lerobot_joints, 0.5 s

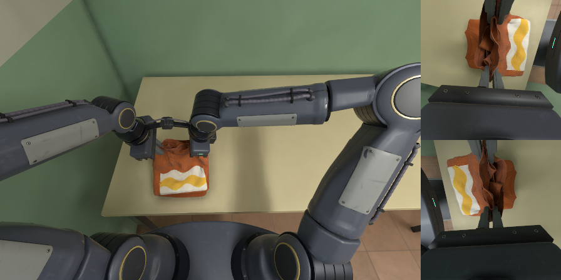R joints 0 37 58 110 -54 60 -11, 368 52 185, 21 22 -95, 97 5 22, 7. L joints -6 0 8 125 -16 45 -67, 362 159 184, 23 -19 -96, -97 -5 -22, 7. Torso joints 476. Base. Head 0 54. Camera 44 0 680, 58 0 -81, 0 -100 0
{"right_j1.pos": -0.1, "right_j2.pos": 37.3, "right_j3.pos": 58.5, "right_j4.pos": 110.3, "right_j5.pos": -54.3, "right_j6.pos": 60.3, "right_j7.pos": -10.9, "right_grip.pos": 6, "left_j1.pos": -5.6, "left_j2.pos": 0.1, "left_j3.pos": 7.7, "left_j4.pos": 124.7, "left_j5.pos": -16.1, "left_j6.pos": 45.4, "left_j7.pos": -66.7, "left_grip.pos": 6, "t1.pos": 476.4, "forward.pos": 0.0, "left.pos": 0.0, "turn_left.pos": 0.0, "pan.pos": -0.1, "tilt.pos": 54.4}

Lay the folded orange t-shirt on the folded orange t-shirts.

{"right_j1.pos": 1.5, "right_j2.pos": 48.2, "right_j3.pos": 54.6, "right_j4.pos": 99.3, "right_j5.pos": -51.6, "right_j6.pos": 64.3, "right_j7.pos": -20.7, "right_grip.pos": 4, "left_j1.pos": -2.4, "left_j2.pos": 15.3, "left_j3.pos": 5.7, "left_j4.pos": 113.3, "left_j5.pos": -13.3, "left_j6.pos": 49.7, "left_j7.pos": -71.4, "left_grip.pos": 4, "t1.pos": 476.4, "forward.pos": -0.1, "left.pos": 0.1, "turn_left.pos": 0.0, "pan.pos": -0.1, "tilt.pos": 54.3}
